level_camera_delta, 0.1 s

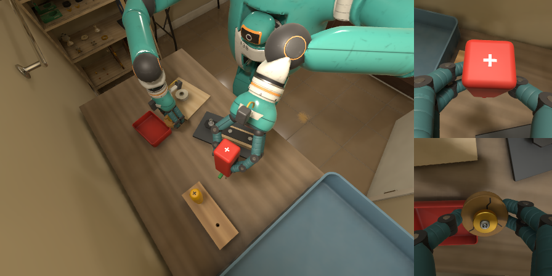R -172 573 376, 3 100 -2, 75 -3 -66, 45, tips 0 -31 145, 12 31 146, -12 32 146. L 20 388 144, -42 71 -56, -78 2 62, 36, tips 0 31 145, 12 -22 146, -12 -22 146. Base. Camera 675, -6 89 45, 100 7 0

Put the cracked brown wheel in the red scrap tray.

R449511500500502501485t500516496i500487497m500487497 L500499500500500500485t500474491i500521492m500520492
